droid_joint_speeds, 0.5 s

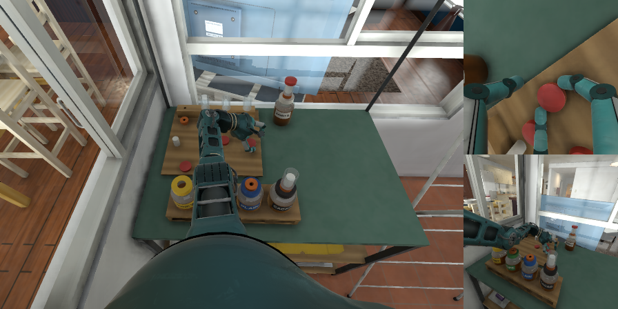R joints 1 46 38 -70 -76 -89, 642 -174 34, 10 -47 -87, -19 85 -48, 56, tips 0 -36 152, 31 18 152, -31 18 152. Torso joints 625. Base. Head -8 55. Camera 101 -10 729, 57 -8 -82, -14 -99 0

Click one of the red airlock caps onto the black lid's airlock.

[0.00, 0.00, -0.01, 0.00, 0.00, 0.01, 0.79, 0.000, 0.005, -0.004, -0.011, -0.007, -0.005, 0.009, -0.006, -0.006, 0.000, 0.000, 0.000, 0.000, 0.00, 0.00]
